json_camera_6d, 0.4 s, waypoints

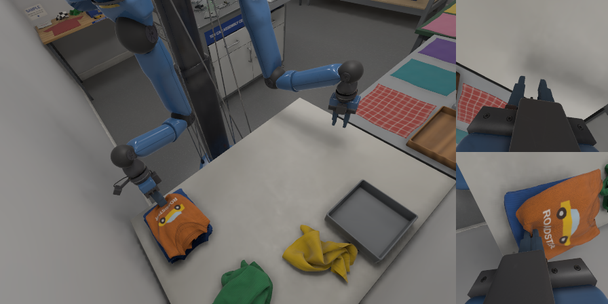R -244 183 814, 38 76 53, 51 30 -81, 5. L 451 -119 890, 21 65 73, -82 -28 49, 30. Base. Camera 796, -16 -61 -78
{"right": {"position": [-0.244, 0.183, 0.814], "rotation": [0.772, -0.573, 0.275, 0.511, 0.302, -0.805], "gripper": 0.005}, "left": {"position": [0.451, -0.119, 0.890], "rotation": [-0.527, 0.706, -0.473, -0.823, -0.284, 0.492], "gripper": 0.030}, "base": [0.000, 0.000, 0.000]}

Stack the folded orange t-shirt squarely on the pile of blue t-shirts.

{"right": {"position": [-0.248, 0.183, 0.817], "rotation": [0.792, -0.552, 0.259, 0.498, 0.341, -0.797], "gripper": 0.006}, "left": {"position": [0.451, -0.119, 0.890], "rotation": [-0.527, 0.706, -0.473, -0.823, -0.284, 0.492], "gripper": 0.030}, "base": [0.000, 0.000, 0.000]}
